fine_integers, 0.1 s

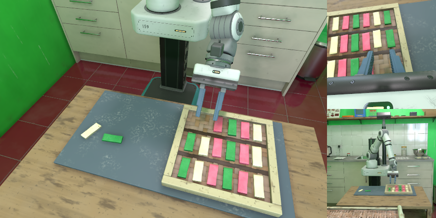R 595 299 849, 71 1 -70, 1 -100 0, 33. Camera 955 308 1242, -64 -23 -73, -31 95 -2
59513,29928,84935,-28932,-83,-12156,3320

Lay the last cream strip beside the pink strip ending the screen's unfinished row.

61275,24784,85516,-29233,928,-12132,3331
